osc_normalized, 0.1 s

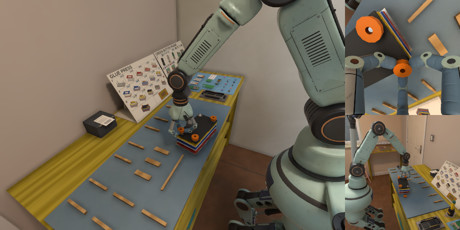R 419 49 94, 1 0 -100, 95 30 1, 24, tips 0 -19 131, 18 10 131, -17 10 131. Base. Camera 160 536 575, 43 -70 -58, -87 -49 -5

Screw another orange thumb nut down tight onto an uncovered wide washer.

[0.000, 0.000, 0.000, -0.002, 0.003, -0.320, 0.87, 0.000, 0.000, 0.000, 0.000, 0.000, 0.000, 0.000, 0.000, 0.000, 0.000, 0.000, 0.000]
